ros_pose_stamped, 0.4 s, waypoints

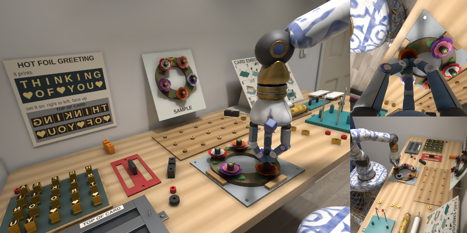R 322 64 74, 0 0 -100, 99 10 0, 0, tips 0 -7 148, 7 4 147, -5 4 148. Base. Camera 54 457 344, 83 -45 -32, -50 -86 -9
pose: {position: {x: 0.3222, y: 0.0637, z: 0.0742}, orientation: {x: -0.670, y: -0.743, z: 0.001, w: 0.001}}
gripper: {position: 0.0000}
thumb: {thumb_x: 0.0000, thumb_y: -0.0067, thumb_z: 0.1476}
index: {index_x: 0.0070, index_y: 0.0036, index_z: 0.1469}
middle: {middle_x: -0.0051, middle_y: 0.0036, middle_z: 0.1478}
base: {forward: 0.0000, left: 0.0000, turn_left: 0.000}

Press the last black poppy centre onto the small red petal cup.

pose: {position: {x: 0.3222, y: 0.0641, z: 0.0795}, orientation: {x: -0.668, y: -0.744, z: 0.001, w: 0.002}}
thumb: {thumb_x: 0.0000, thumb_y: 0.0047, thumb_z: 0.1423}
index: {index_x: -0.0055, index_y: -0.0030, index_z: 0.1394}
middle: {middle_x: 0.0081, middle_y: -0.0044, middle_z: 0.1394}
base: {forward: -0.0003, left: -0.0001, turn_left: 0.000}
